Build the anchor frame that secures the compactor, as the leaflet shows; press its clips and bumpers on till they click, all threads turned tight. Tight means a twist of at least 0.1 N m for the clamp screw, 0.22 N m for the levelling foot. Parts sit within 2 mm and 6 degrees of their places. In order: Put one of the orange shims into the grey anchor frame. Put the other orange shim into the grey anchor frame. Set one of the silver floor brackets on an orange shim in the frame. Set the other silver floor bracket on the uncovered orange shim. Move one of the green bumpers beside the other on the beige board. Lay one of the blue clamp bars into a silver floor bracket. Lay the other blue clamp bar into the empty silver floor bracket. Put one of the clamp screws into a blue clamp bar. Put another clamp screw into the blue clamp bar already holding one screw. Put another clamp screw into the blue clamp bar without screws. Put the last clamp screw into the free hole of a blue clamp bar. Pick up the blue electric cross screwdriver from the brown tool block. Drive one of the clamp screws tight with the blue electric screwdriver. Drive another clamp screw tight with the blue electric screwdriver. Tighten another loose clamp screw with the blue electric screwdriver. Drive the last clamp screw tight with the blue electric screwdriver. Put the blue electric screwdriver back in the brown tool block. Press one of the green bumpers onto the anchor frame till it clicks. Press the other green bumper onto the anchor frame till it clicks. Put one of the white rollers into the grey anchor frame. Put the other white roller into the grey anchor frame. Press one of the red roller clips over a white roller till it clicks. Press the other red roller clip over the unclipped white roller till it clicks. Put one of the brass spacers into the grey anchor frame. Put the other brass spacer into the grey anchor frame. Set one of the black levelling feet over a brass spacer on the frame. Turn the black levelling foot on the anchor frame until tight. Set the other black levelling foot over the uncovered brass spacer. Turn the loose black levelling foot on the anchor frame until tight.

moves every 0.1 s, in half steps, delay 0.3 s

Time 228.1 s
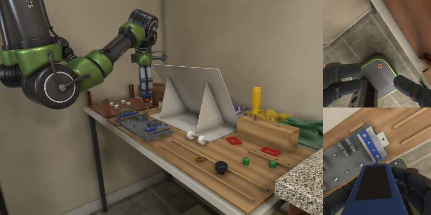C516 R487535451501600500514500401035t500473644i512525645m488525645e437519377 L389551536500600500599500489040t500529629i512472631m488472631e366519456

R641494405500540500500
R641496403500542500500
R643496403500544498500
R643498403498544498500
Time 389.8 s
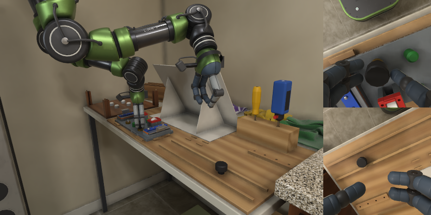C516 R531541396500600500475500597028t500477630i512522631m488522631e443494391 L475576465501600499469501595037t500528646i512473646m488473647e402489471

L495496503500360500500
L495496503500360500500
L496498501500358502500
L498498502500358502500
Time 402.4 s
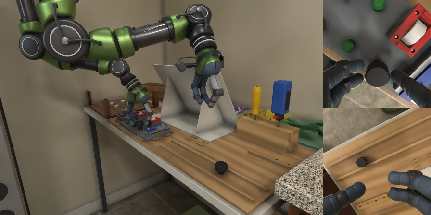C516 R531541396500600500475500597028t500477630i512522631m488522631e443494391 L475576465500600500592500462038t500528645i512473646m488473647e376495479

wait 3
Lt500495500i500505500m500505500
hold
Lt500495500m500505500
Lt500501500i500505500m500505500
L496500501t500501500i500505500m500505500
Lm500501500
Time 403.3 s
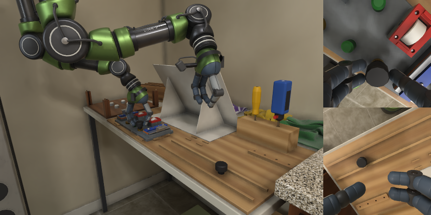C516 R531541396500600500475500597028t500477630i512522631m488522631e443494391 L475576465500600500592500462030t500525646i512478646m488478647e376495479

Lt500496499i500501500m500502499
Lt500489497i500504498m500506498
Lt500483494i500509496m500511496
Lt500483494i500510496m500512496
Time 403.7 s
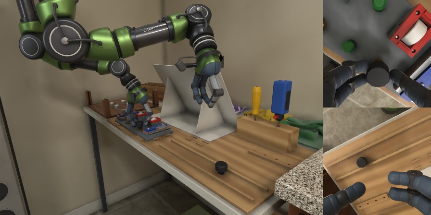C516 R531541396500600500475500597028t500477630i512522631m488522631e443494391 L474576465500600500592500462028t500525645i512481647m488480647e376495479

L496498499500516500500i500510497
L496498499500550500500m500512496
L496498499500584500500
L496498499500612500500
L496498499498630500500
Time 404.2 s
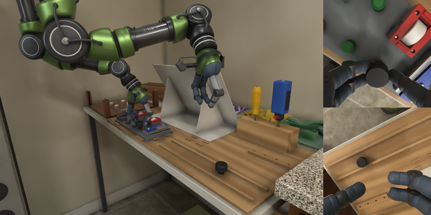C516 R531541396500600500475500597028t500477630i512522631m488522631e443494391 L475576465500600500591500458025t500523645i512482646m488481646e377495479

L496498499498638500500
L496498499496642499500
L496498499496644499500
L496498499498644502500
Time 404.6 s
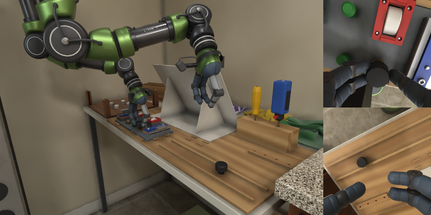C516 R531541396500600500475500597028t500477630i512522631m488522631e443494391 L475576465500600501554502416025t500524645i512482646m488481646e384494480

L496498501498644502500
L496498501500642502500
L496498501500642502500
L496498501500642502500
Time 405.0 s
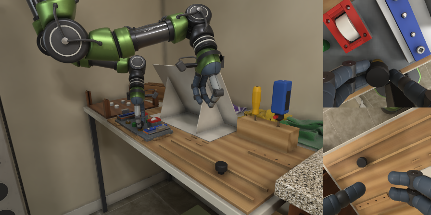C516 R531541396500600500475500597028t500477630i512522631m488522631e443494391 L475576465501600501480501402025t500524645i512482646m488481646e398491480

L496498501499642504500
L496498501499642504500
L496498501502642502500
L496498501502642502500
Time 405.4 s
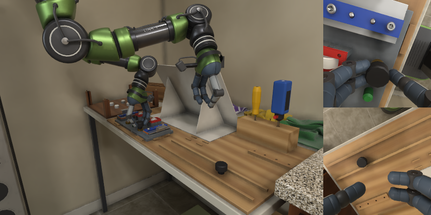C516 R531541396500600500475500597028t500477630i512522631m488522631e443494391 L475576465502600500417501444025t500524645i512482646m488481646e410486478

L496498501502642500500
L495498503502642502500
L495498503502642500500
L498498502502642500500
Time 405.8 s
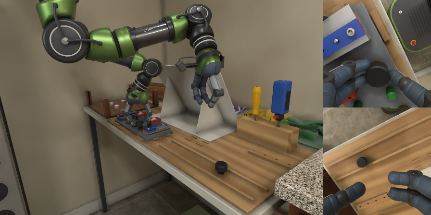C516 R531541396500600500475500597028t500477630i512522631m488522631e443494391 L475576465501600500402501517025t500523645i512482646m488481646e414484473

L498498502502642500500
L498498502502642500500t500485495i500511496
L498498502502642500500
L498498502502642500500
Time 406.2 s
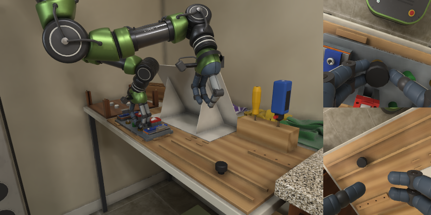C516 R531541396500600500475500597028t500477630i512522631m488522631e443494391 L475577465501600499441501581025t500523645i512481646m488481646e406488470

L498498502502642500500
L498498502500642500500
L498498502500642498500
L496498501500640498500
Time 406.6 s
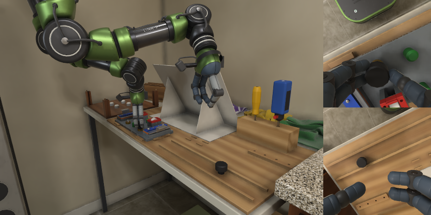C516 R531541396500600500475500597028t500477630i512522631m488522631e443494391 L475577465500600499514501599025t500523645i512481646m488481646e393492473

L496498501500634498500
L496498501500626498500
L498498502500600498500
L498498502501562496500
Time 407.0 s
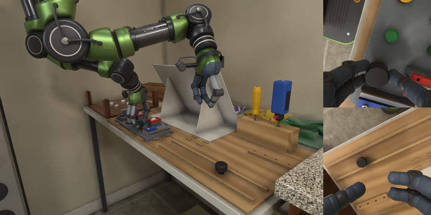C516 R531541396500600500475500597028t500477630i512522631m488522631e443494391 L475576465499600500579501561025t500523645i512482646m488481646e381494477

hold
hold
hold
hold
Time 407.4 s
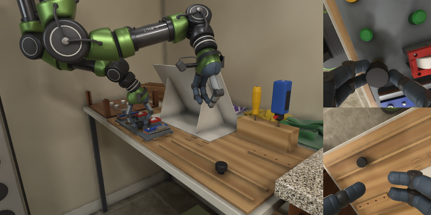C516 R531541396500600500475500597028t500477630i512522631m488522631e443494391 L475576465500600501599500515025t500523645i512482646m488481646e376495478

Lt500489497i500508497m500509497
Lt500497499i500502499m500503499
Lt500501500i500499500m500499500
Lt500502500i500498500m500498500
Lt500503500i500497500m500497500
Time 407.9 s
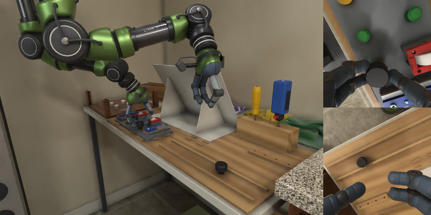C516 R531541396500600500475500597028t500477630i512522631m488522631e443494391 L475576465500600501599500513028t500525645i512480646m488479647e376495479

Lt500503500i500497500m500497500
hold
Lt500500501i500496500m500496500
L498500500500492500500i500496500
L496500499500462500500
L498498500500428500500t500501500
L498498500500396500500
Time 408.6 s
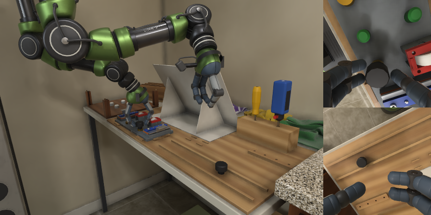C516 R531541396500600500475500597028t500477630i512522631m488522631e443494391 L475576465500600500599500514036t500528646i512475646m488474647e376495479

L500498500500376500500
L500498500500366498500
L502498500502360498500
L502496500502360498500
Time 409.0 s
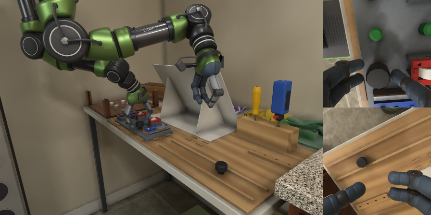C516 R531541396500600500475500597028t500477630i512522631m488522631e443494391 L474577465499600500583501556038t500528646i512474646m488473647e381494477

L500496500502358498500
L498496500502360500500
L498498500502360500500
L498498502502360502500
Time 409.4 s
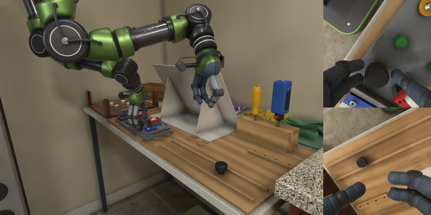C516 R531541396500600500475500597028t500477630i512522631m488522631e443494391 L475577465500600499522501598038t500528646i512473646m488473647e393492473

L498498502502360502500
L498496502500360502500
L498496502500360502500
L498496502500360502500
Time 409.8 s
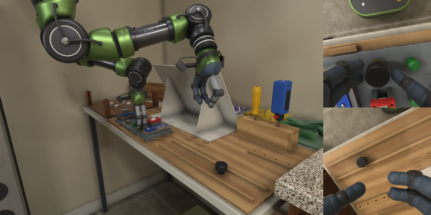C516 R531541396500600500475500597028t500477630i512522631m488522631e443494391 L475577465501600500449501586038t500528646i512473646m488473647e406488470

L497498504500360502500
L498498502500360500500
L496498501500360502500
L496498501500360500500
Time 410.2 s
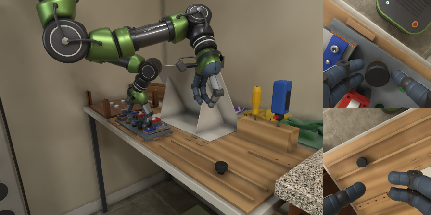C516 R531541396500600500475500597028t500477630i512522631m488522631e443494391 L475576465501600500404501527038t500528646i512473646m488473647e414484473

L494498501500360502500
L496498501500358500500
L496498501498358500500
L496498499498360500500
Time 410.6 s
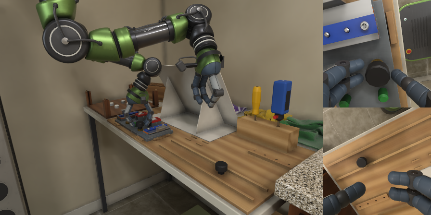C516 R531541396500600500475500597028t500477630i512522631m488522631e443494391 L475577465501600501412501453038t500528646i512473646m488473647e411486477

L496498499498362500500
L494498499498390500500
L494498499498430500500
L496498499
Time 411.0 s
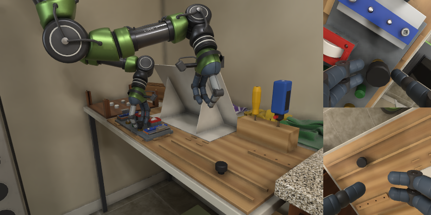C516 R531541396500600500475500597028t500477630i512522631m488522631e443494391 L475576465500600501469501405038t500528646i512473646m488473647e399491480

hold
hold
hold
Lt500495500i500504500m500505500
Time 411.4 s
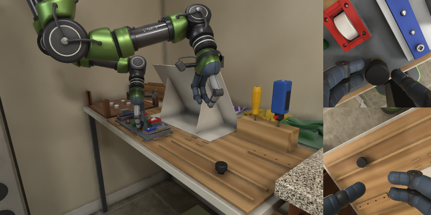C516 R531541396500600500475500597028t500477630i512522631m488522631e443494391 L475576465500600500499500400038t500528646i512473646m488473647e393492480

hold
Lt500495500i500504500m500505500
Lt500499500i500504500m500505500
Li500504501m500505500
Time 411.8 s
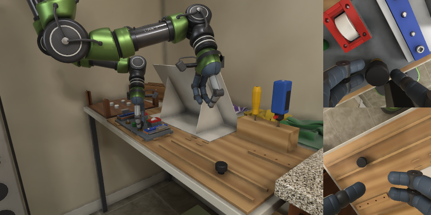C516 R531541396500600500475500597028t500477630i512522631m488522631e443494391 L475576465500600500499500400032t500525646i512476646m488477647e393492480

Li500504501m500505500
Lt500497499i500501500m500501500
Lt500490497i500504498m500505498
Lt500484494i500509496m500510496
Lt500482494i500511496m500512496
L498498502500512500500i500511496m500512496
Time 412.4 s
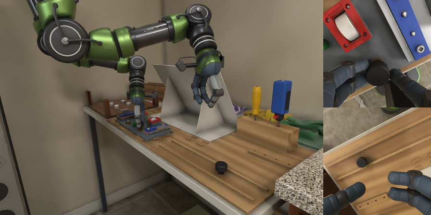C516 R531541396500600500475500597028t500477630i512522631m488522631e443494391 L475576465500600500499500400026t500524645i512480647m488481647e393492480

L498498502500550500500
L498498502500590500500
L498498502500622500500
L498498502500634500500
L498498502500640502500
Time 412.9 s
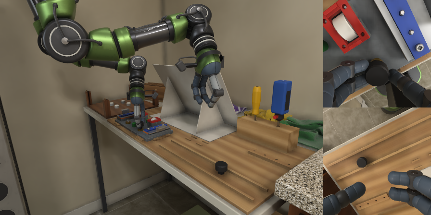C516 R531541396500600500475500597028t500477630i512522631m488522631e443494391 L475576465500600500486500401025t500523645i512480646m488481646e397491480

L498498502500640502500
L498498502500640502500
L498498502500640502500
L498498500500640502500
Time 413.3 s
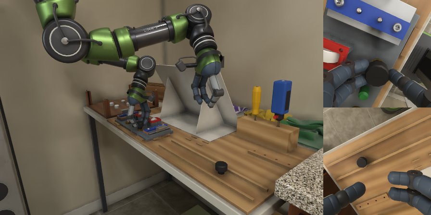C516 R531541396500600500475500597028t500477630i512522631m488522631e443494391 L475577465501600501425501434025t500523645i512480646m488481646e409487478

L498498500500642502500
L498498500502640502500t500486496i500510497m500510497
L498498500502634500500t500484495i500511496m500512496
L496498501502616500500
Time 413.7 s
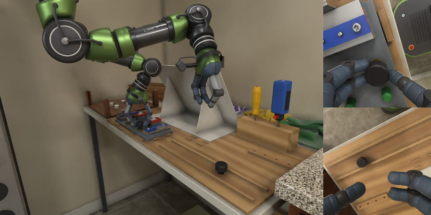C516 R531541396500600500475500597028t500477630i512522631m488522631e443494391 L475577465501600500400501503025t500523645i512480646m488481646e414484474

L496498501502598500500
L496498501500584500500
L496498501500576500500
L496498499500574500500
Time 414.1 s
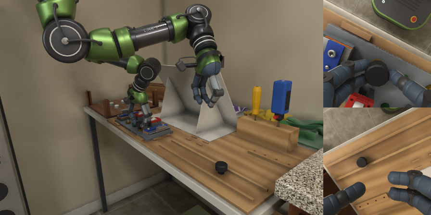C516 R531541396500600500475500597028t500477630i512522631m488522631e443494391 L475577465500600500425500567025t500522645i512480646m488481646e410486471

L496498499502568500500
L496498499502548500500
hold
hold
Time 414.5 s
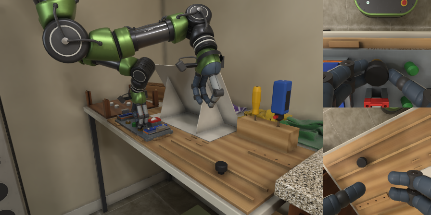C516 R531541396500600500475500597028t500477630i512522631m488522631e443494391 L475577465500600500459500591025t500522645i512480646m488481647e404489470

hold
hold
L496498501500516500500
L496498501500530500500
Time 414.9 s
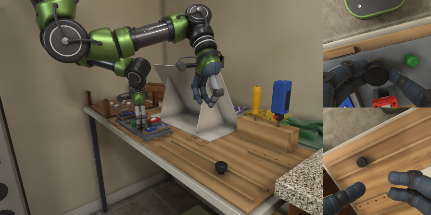C516 R531541396500600500475500597028t500477630i512522631m488522631e443494391 L475577465500600500474500597025t500522645i512480646m488481646e402489470

L496498501500544500500
L496498501500548500500
L496498499500550500500
L496498499500548500500
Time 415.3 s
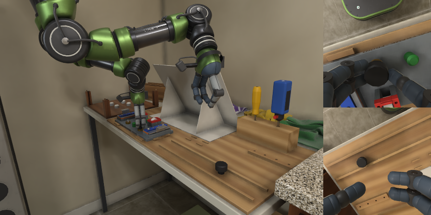C516 R531541396500600500475500597028t500477630i512522631m488522631e443494391 L475577465500600500485500599025t500522645i512479646m488481647e400490471

L496498499500538500500
hold
hold
hold
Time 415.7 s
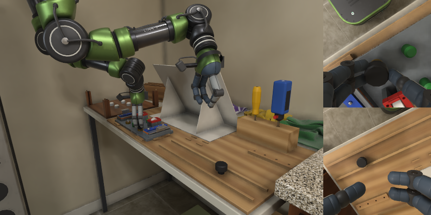C516 R531541396500600500475500597028t500477630i512522631m488522631e443494391 L475577465500600500510500600025t500522645i512480646m488481646e395491472

hold
Ri500501500m500501500
Rt500494506i500506506m500506506
Rt500477515i500522515m500522515
Rt500460516i500540516m500540516
Rt500460510i500543509m500543509
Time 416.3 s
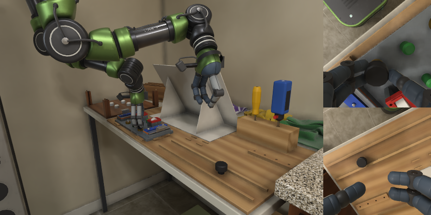C516 R531541396500600500475500597028t500477630i512522631m488522631e443494391 L475577465500600500514500599025t500522645i512480646m488481646e395492472

hold
Rt500485498i500514498m500514498
hold
hold
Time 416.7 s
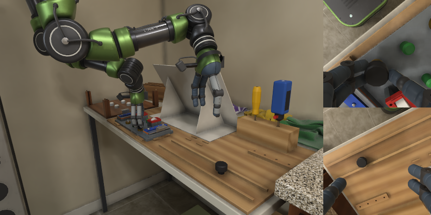C516 R531541396500600500475500597114t500435647i512566648m488566648e443494391 L475577465500600500514500599025t500522645i512480646m488481646e395492472

Rt500504500i500496500m500497500 Lt500489497i500510497m500510497
Rt500512500i500488500m500488500 Lt500496499i500503499m500503499
Rt500512500i500488500 Lt500501500i500499500m500499500
Rt500511499i500489499m500490499 Lt500502500i500498500m500498500
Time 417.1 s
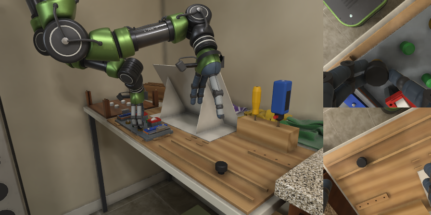C516 R531541396500600500475500597126t500426646i512572647m488573647e443494391 L475577465500600500514500599025t500522645i512480646m488481647e395492472

Rt500511500i500489500m500490500 Lt500503500i500497500m500497500
Rt500511500i500489500m500489500 Lt500504500i500496500m500496500
Rt500512500i500488500m500488500 Lt500507500i500493500m500490500
Rt500511500i500489500m500489500 Lt500505500m500493500
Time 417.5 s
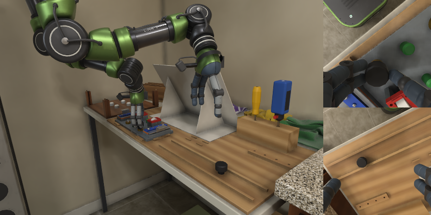C516 R531541396500600500475500597099t500442646i512557647m488558647e443494391 L475576465500600500515500599030t500525646i512478646m488478647e394492472

Rt500511500i500488500m500488500
Rt500512500i500488500m500488500
Rt500512500i500488500m500488500 Li500499500
Rt500501500i500499500m500499500
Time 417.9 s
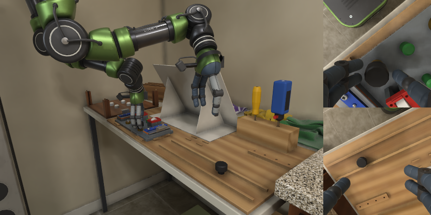C516 R531541396500600500475500597071t500456646i512543647m488544647e443494391 L475577465500600500515500599043t500531646i512471646m488470647e394492472

Rt500505499i500496499m500496499
Rt500504500i500496500m500496500
Rt500505500m500495500
Rt500501500i500499500m500499500
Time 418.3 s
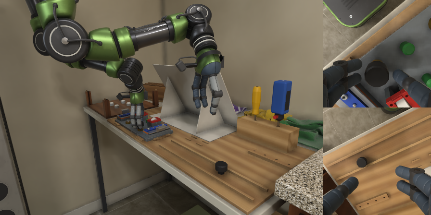C516 R531541396500600500475500597055t500464646i512535647m488536647e443494391 L475576465500600500515500599044t500531646i512470646m488470647e394492472

Rt500506499i500496499m500496499
Rt500501500i500499500m500498500
Rt500504500i500497500m500497500 L498496502
R498502498t500498500i500501500m500500501 L498474502
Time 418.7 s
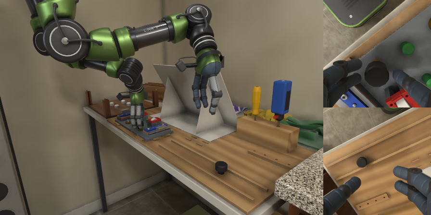C516 R531541396500600500475500597045t500469645i512531646m488532646e443494391 L475576465500600500515500599044t500531646i512470646m488470647e394492472

R501508496500498500500t500498500i500501500 L495450507500498500500
R501514494500496500500 L479430533500490500500
R503518492500494500500 L459426568500480500500
R504522490500492500500 L441434602500472500500
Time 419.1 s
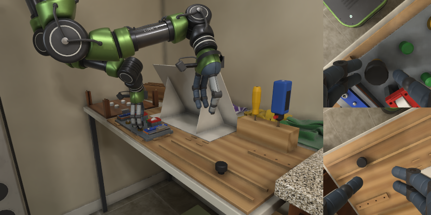C516 R531542396500600500475500597043t500470645i512530646m488530647e443494391 L475574465500600500515500599044t500531646i512470646m488470647e393492472

R506524489500490500500 L430444625500466500500
R506530487500490500500 L424454636500462500500
R509534483500488500500 L424458638500460500500
R511538481500486498500 L424460638500460500500
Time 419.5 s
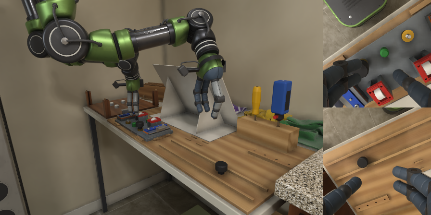C516 R532545394500600500471500596044t500469645i512530646m488530647e443494391 L468563478500600500502500600044t500531646i512470646m488470647e383494477

R511540480500484498500 L422460637502458500500
R511540480500484498500 L421460639502458500500
R511540480500484500500 L421462639502458500500
R511540481500484500500 L421462639502458500500
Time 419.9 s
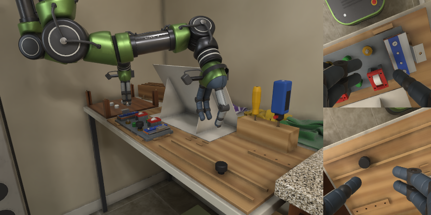C516 R534551392500600500464500593044t500469645i512530646m488530647e443494391 L456556500500600499481501598044t500531646i512470646m488470647e373495480

R511542481500484500500 L423462640502460500500
R511542481500484498500 L424464638502462502500
R511542481500484498500 L429470630502466502500
R511540481500484498500 L443488604502474502500
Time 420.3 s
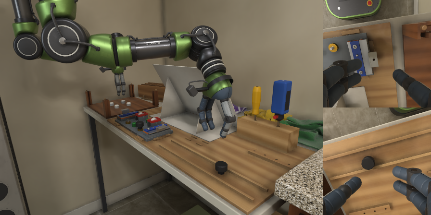C516 R536558389500600500456500590044t500469645i512530646m488530647e444494391 L444550522501600499459501591044t500531646i512470646m488470647e369495479

R509540483500486500500 L458506572502480500500
R506538485500486500500 L477512541
R506536489500488500500 L489510519
R504532490
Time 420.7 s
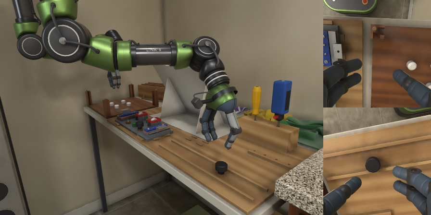C516 R538565386500600500449500586044t500469645i512530646m488530647e444494390 L434548539500600499445501583044t500531646i512470646m488470647e370495479

R501528494500494500500
R498522498500496498500
R498518500
R498514500
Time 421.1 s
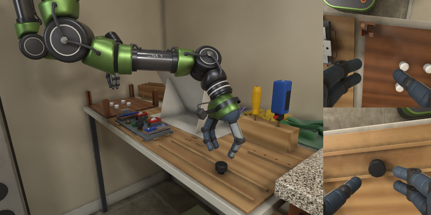C516 R539570384499600500444500583044t500469645i512530646m488530647e446494390 L433549542500600500443500582044t500531646i512470646m488470647e371495480

R498510500
hold
R498502500
hold
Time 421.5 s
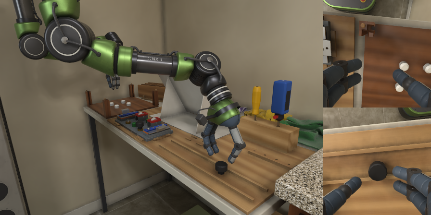C516 R539573384500600500443500582044t500469645i512530646m488530647e446494390 L433549542500600500443500582044t500531646i512470646m488470647e371495480

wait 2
R496518499
R496538497500500502500
R496546497
R498542498
